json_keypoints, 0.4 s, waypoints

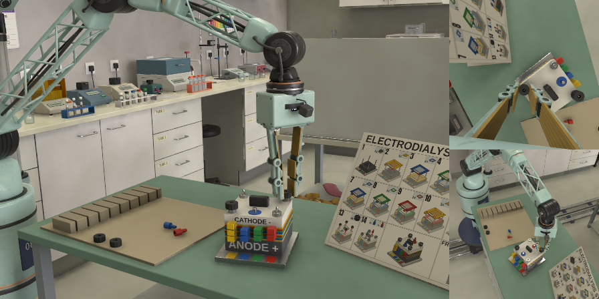R 953 -199 991, 0 0 -100, -81 -58 0, 27. Base. Camera 1005 -1465 1397, -15 96 -23, 99 15 -3
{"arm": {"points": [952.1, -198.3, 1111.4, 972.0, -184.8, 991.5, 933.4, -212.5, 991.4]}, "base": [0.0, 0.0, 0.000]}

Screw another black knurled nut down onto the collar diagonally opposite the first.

{"arm": {"points": [953.6, -198.7, 1104.9, 969.8, -189.5, 984.9, 936.5, -208.1, 985.0]}, "base": [-0.1, -0.1, 0.000]}
